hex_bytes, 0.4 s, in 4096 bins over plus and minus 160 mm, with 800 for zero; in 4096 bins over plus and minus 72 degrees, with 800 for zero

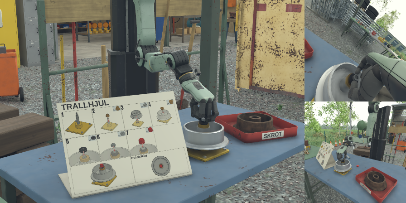R 197 488 1555, 1 100 -4, 62 -4 -78, 13, tips 22 34 129, 23 79 130, 8 52 89, -13 48 80. Base. Camera 614, 0 25 97, 100 0 0

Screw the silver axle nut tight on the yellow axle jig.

81780B8088058274F9E33800800800800800800800800800800800800800800800
